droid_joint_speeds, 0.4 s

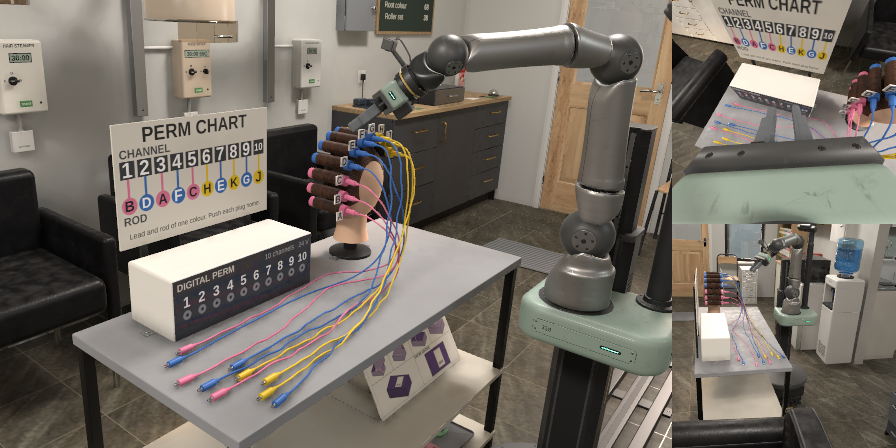R joints 79 -4 42 99 -32 44 -133, 413 -379 1224, 28 -71 -65, -93 -37 0, 22. Torso joints 438. Base. Camera 1408 374 1429, -74 -59 -32, -64 77 4

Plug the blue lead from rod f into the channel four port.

[0.00, 0.00, 0.00, 0.00, 0.00, 0.00, 0.00, 0.80, 0.000, 0.149, 0.003, -0.001]
